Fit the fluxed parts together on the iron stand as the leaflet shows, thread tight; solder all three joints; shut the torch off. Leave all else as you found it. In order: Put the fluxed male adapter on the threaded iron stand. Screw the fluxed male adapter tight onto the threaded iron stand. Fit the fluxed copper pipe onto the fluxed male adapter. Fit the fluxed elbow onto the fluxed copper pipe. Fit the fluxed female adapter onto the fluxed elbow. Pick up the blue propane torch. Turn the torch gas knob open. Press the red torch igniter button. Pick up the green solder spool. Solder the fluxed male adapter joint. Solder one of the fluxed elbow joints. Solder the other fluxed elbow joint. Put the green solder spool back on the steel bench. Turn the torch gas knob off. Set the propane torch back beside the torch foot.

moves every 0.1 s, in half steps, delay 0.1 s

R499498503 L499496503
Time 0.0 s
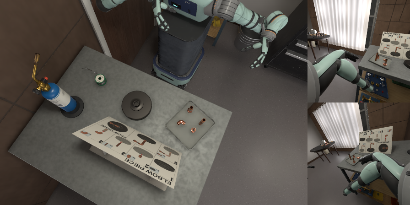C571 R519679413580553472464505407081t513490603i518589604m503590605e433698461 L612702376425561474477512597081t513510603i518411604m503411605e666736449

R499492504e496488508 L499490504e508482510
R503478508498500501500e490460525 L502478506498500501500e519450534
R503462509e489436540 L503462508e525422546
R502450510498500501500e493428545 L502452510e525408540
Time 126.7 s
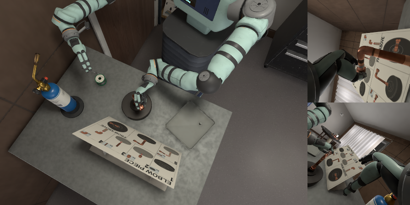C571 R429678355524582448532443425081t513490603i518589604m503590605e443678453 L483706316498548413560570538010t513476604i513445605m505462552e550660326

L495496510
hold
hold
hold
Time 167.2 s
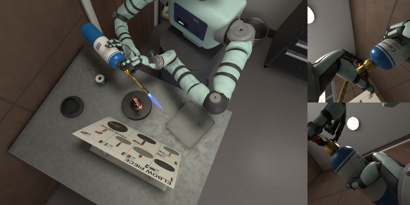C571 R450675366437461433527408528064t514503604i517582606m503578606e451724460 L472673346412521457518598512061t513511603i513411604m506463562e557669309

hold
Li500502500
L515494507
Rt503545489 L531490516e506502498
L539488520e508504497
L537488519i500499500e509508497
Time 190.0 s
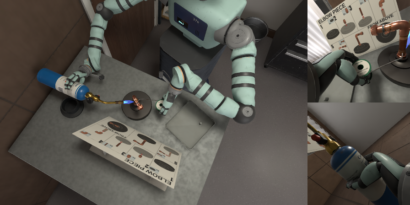C571 R404704337465511407496401490064t513503604i518582606m504578606e435699448 L508720321471596505518500598049t513492605i517431605m504431606e588684303

hold
hold
hold
hold
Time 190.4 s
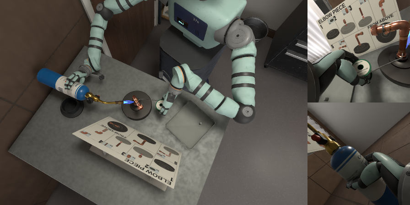C571 R404704337465511407496401490064t513503604i518582606m504578606e435699448 L508720321471596505518500598049t513492605i517431605m504431606e588684303

hold
hold
hold
hold
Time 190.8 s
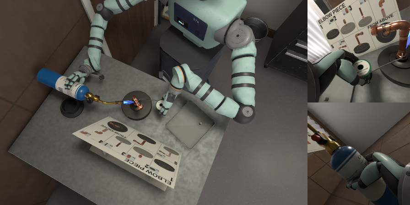C571 R404704337465511407496401490064t513503604i518582606m504578606e435699448 L508720321471596505518500598049t513492605i517431605m504431606e588684303

hold
Lt508464490i500523495m499512497
hold
hold
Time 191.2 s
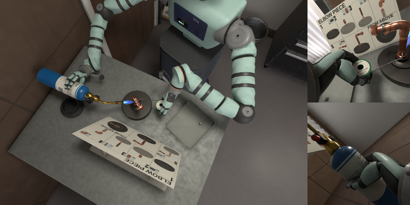C571 R404704337465511407496401490064t513503604i518582606m504578606e435699448 L508720321471596505518500598049t513492605i517431605m503431606e588684303

hold
hold
hold
hold
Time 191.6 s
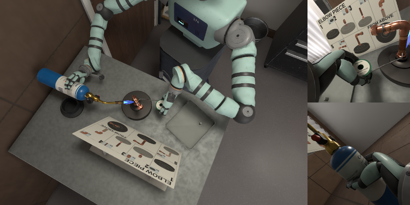C571 R404704337465511407496401490064t513503604i518582606m504578606e435699448 L508720321471596505518500598049t513492604i518431605m502431605e588684303

hold
hold
hold
hold
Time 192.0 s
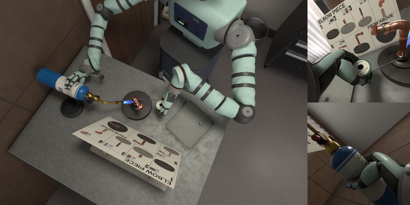C571 R404704337465511407496401490064t513503604i518582606m504578606e435699448 L508720321471596505518500598049t513492604i518431605m502431605e588684303

hold
hold
hold
hold
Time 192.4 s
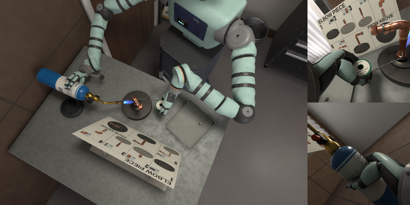C571 R404704337465511407496401490064t513503604i518582606m504578606e435699448 L508720321471596505518500598049t513492604i518431605m502431605e588684303

hold
hold
Lt506464490m501512497
hold
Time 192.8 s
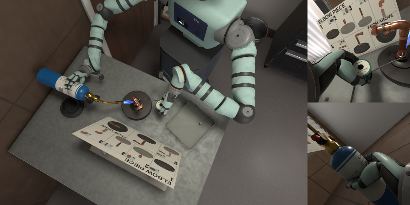C571 R404704337465511407496401490064t513503604i518582606m504578606e435699448 L508720321471596505518500598049t513492604i518431605m502431605e588684303

hold
hold
hold
hold
